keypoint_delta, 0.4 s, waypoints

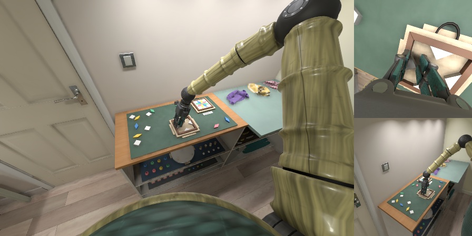R 7 592 583, -26 96 -10, 90 28 34, 27. Base. Camera 642, 0 68 73, 100 0 0

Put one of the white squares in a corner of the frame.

R496499499 B500500500
